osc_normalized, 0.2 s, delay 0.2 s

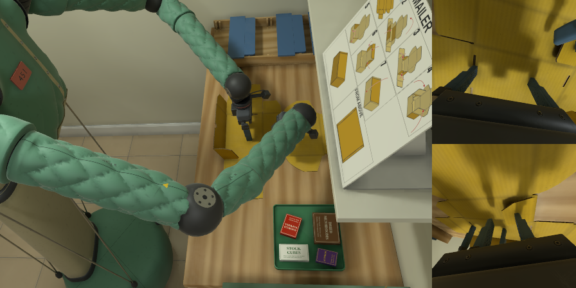R 797 42 37, -35 33 -88, -14 -94 -31, 45. L 720 139 16, 12 -2 -99, -14 -99 0, 110. Base. Camera 649 -811 1161, -4 61 -79, 99 -8 -12

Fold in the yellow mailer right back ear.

[0.003, -0.024, 0.023, -0.022, 0.051, 0.022, 0.18, -0.002, -0.002, 0.002, 0.000, 0.000, 0.000, -1.00, 0.000, 0.000, 0.000]
